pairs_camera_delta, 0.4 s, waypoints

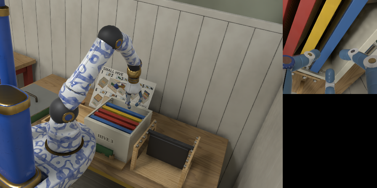R -54 57 1402, -8 84 54, 42 -46 78, 39, tips 0 -28 147, 24 14 146, -23 14 147. Base. Camera 1714, 14 -86 -49

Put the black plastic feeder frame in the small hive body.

position x=+129 y=+64 z=-78 rotation rx=+6.1 ry=+5.4 rz=-7.2 grip=-1 thumb thumb_x=+0 thumb_y=+1 thumb_z=+0 index index_x=+0 index_y=+0 index_z=+0 middle middle_x=+0 middle_y=+0 middle_z=+0 | base forward=+0 left=+0 turn_left=+0.0
